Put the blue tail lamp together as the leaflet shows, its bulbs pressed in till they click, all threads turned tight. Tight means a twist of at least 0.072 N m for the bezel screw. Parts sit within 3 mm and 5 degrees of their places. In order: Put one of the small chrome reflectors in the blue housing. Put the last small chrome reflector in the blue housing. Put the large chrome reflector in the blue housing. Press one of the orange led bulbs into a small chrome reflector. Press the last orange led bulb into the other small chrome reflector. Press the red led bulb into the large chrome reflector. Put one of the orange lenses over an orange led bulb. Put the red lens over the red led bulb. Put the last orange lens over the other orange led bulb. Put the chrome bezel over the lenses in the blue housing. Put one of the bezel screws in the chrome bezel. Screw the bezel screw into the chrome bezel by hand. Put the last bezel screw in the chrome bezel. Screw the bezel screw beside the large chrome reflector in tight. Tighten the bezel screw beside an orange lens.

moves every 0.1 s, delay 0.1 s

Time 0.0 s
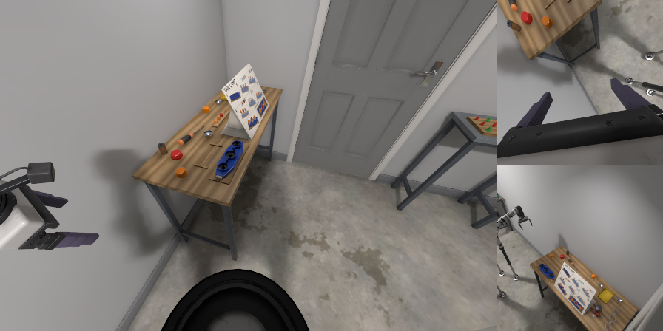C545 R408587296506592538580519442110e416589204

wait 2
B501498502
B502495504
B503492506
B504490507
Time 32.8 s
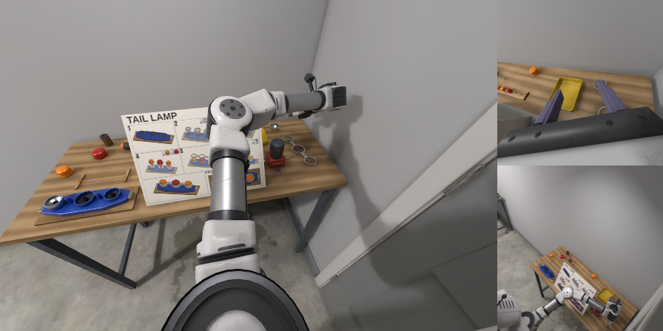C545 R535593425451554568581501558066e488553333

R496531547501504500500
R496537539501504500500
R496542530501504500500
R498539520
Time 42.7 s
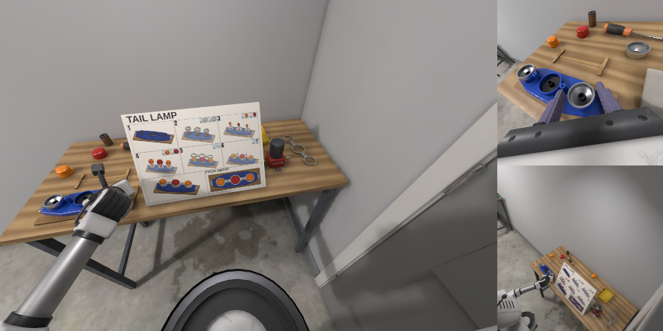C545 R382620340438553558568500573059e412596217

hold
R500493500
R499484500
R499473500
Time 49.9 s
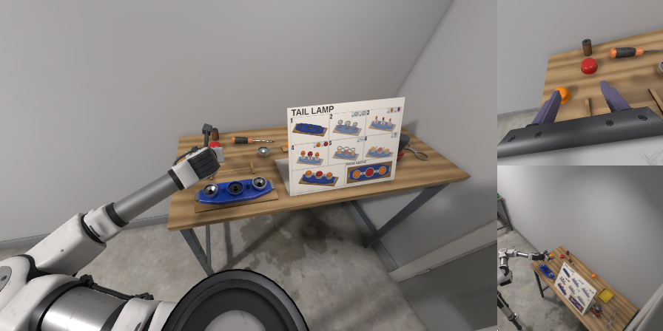C545 R462610377484556581598501519074e407586265

R555505523499515500500e513496541
R555504523499515500500
R554504523499514499500
R554504523499514499500
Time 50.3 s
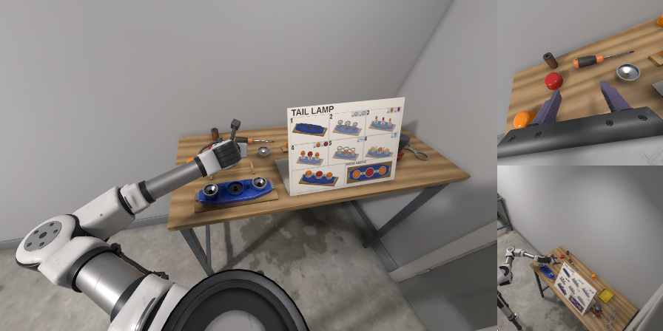C545 R486612387501557582600501498074e413586283

R553506522500514499500e522501537
R550509521500512500500e521500534
R545512519500509500500e523504532
R534513515500505500500e520507525
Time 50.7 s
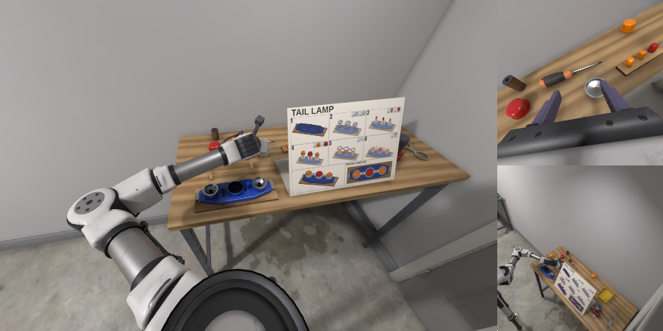C545 R508615397516558580598501479074e422586299

R521510510
R509505504500501500500
R503502501
hold
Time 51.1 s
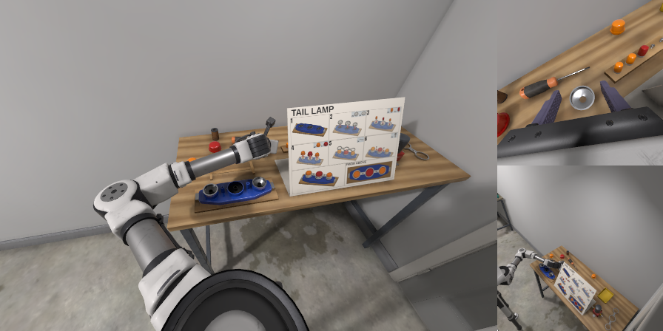C545 R516618400519558579597500476074e428589307

hold
R499507502
R499514505
R499518506500500499500
R499518505
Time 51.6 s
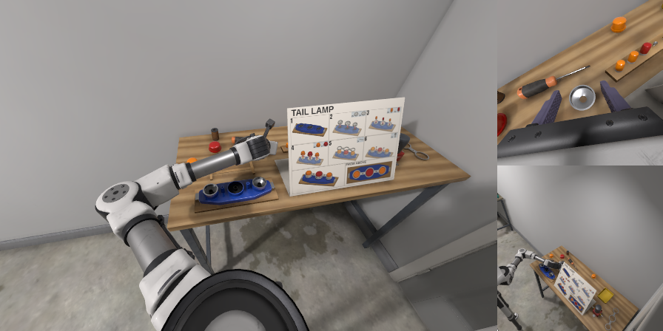C545 R516620401519558579597500476074e429591307

R499515503
R500512501
hold
R500502500
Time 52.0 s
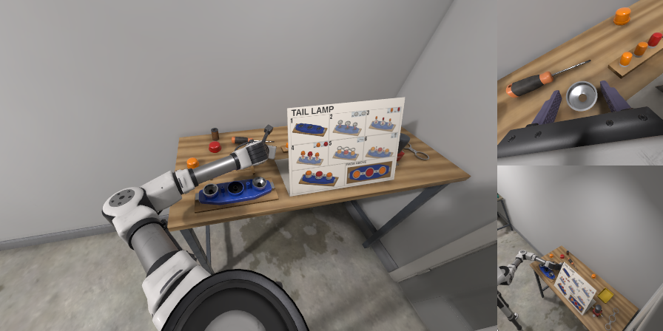C545 R516628403520558579597500476074e429595306

hold
R500500500500500500477
hold
hold
R500500500
